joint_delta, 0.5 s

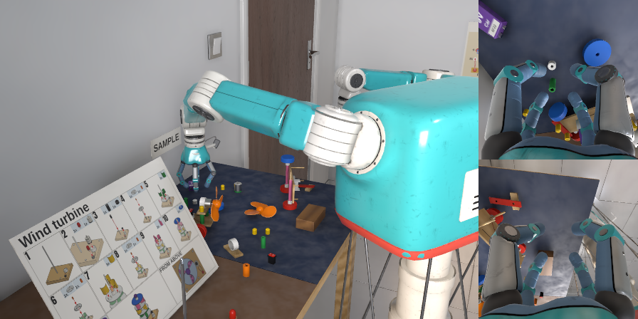R joints 76 38 -61 105 84 -98 -93, 420 -99 160, 0 1 -100, -99 12 0, 48, tips 0 -31 123, 31 0 123, 0 31 123, -31 0 123. L joints 93 41 -119 54 -54 62 -99, 603 311 68, 1 0 -100, -46 -89 0, 45, tips 0 29 123, 29 0 123, 0 -29 123, -29 0 123. Torso joints 421. Base. Camera -645 873 689, 81 -46 -37, -50 -87 -1

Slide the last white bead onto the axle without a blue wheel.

R500499500498500500499501t500500500i500500500m500499500r500500500 L484485508455504511470500t500499499i500500501m500500500r500500500 B500500500
